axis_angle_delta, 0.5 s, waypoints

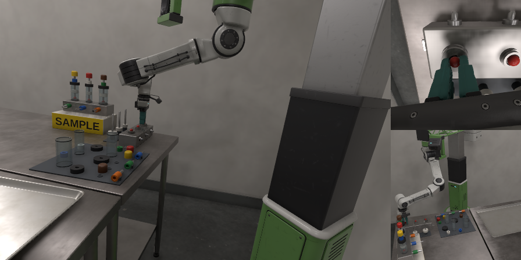R 834 111 84, 0 0 -100, -86 51 0, 14. Base. Camera -314 545 373, 79 -56 -24, -55 -83 12

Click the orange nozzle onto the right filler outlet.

position: 0.0 0.0 0.0; rotation: -0.43 -0.87 0.24 0.2; gripper: 3.5
base: 0.0 0.0 0.0
